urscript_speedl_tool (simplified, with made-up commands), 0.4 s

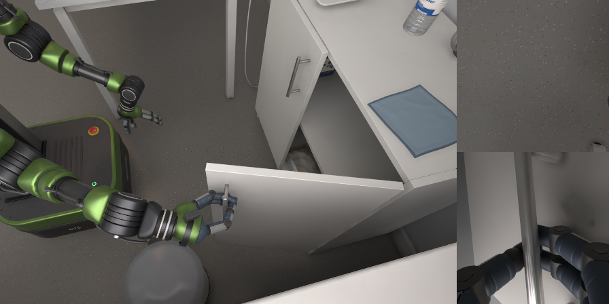R 11 623 208, 79 38 48, -52 -1 85, 0, tips 0 -1 143, 12 4 146, -12 4 145. L -365 1000 691, 22 97 5, -95 22 -24, 126, tips 0 75 145, 12 -74 147, -12 -74 147. Camera 1304, 1 87 49, 100 -1 0

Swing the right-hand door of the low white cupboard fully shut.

right: speedl(in_tool([-0.055, 0.165, 0.138, 0.07, 0.01, 0.03]), a=5)
right: rq_move(255)
right: set_thumb([0.000, 0.017, -0.015])
right: set_index([0.000, -0.016, -0.009])
right: set_middle([0.000, -0.016, -0.009])
left: speedl(in_tool([0.000, 0.000, 0.000, 0.00, 0.00, 0.00]), a=5)
left: rq_move(0)
left: set_thumb([0.000, 0.000, 0.000])
left: set_index([0.000, 0.000, 0.000])
left: set_middle([0.000, 0.000, 0.000])
